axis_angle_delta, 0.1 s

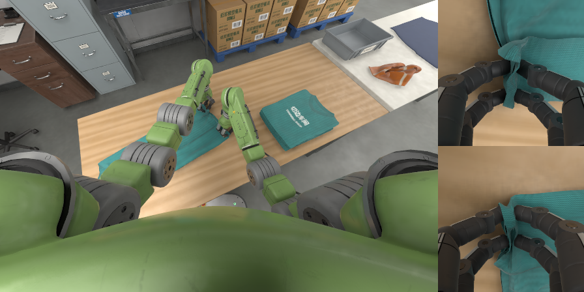R 488 -37 816, -4 7 -100, -60 80 8, 3, tips 18 -11 144, 18 9 144, -18 9 144, -18 -10 144. L 648 90 815, -4 6 -100, -60 80 8, 2, tips 18 11 144, 18 -7 143, -18 -8 143, -18 9 144. Base. Head 0 66. Camera 93 0 1517, 41 0 -91, 0 -100 0

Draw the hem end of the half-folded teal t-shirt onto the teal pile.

right position: 0.0 0.0 -0.1; rotation: -0.43 0.90 -0.02 0.2; gripper: 0.0; thumb: 0.0 2.2 -1.2; index: 0.0 -3.1 -1.9; middle: 0.0 -3.1 -1.9; ring: 0.0 3.2 -2.0
left position: 0.0 0.0 0.0; gripper: 0.0; thumb: 0.0 -2.2 -1.2; index: 0.0 2.9 -1.8; middle: 0.0 3.0 -1.8; ring: 0.0 -3.1 -1.9
base: 0.0 0.0 0.0
head: 0.1 -0.1
